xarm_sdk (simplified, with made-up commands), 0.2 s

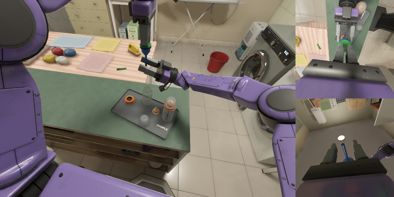R 547 153 291, -10 94 34, -99 -11 0, 50. L 549 141 394, 0 0 -100, -100 0 0, 13. Base. Camera 123 20 619, 59 16 -79, 25 -97 0
right.set_servo_cartesian([547.4, 153.4, 291.1, 0.2, 70.1, 96.3])
right.set_gripper_position(455)
left.set_servo_cartesian([549.2, 140.5, 393.7, -179.8, -0.3, -89.9])
left.set_gripper_position(118)
base.move(0.0, 0.0, 0.0)

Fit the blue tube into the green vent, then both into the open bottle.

right.set_servo_cartesian([554.9, 118.1, 272.9, 0.2, 70.1, 96.8])
right.set_gripper_position(681)
left.set_servo_cartesian([549.2, 140.1, 393.8, -179.8, -0.3, -89.9])
left.set_gripper_position(94)
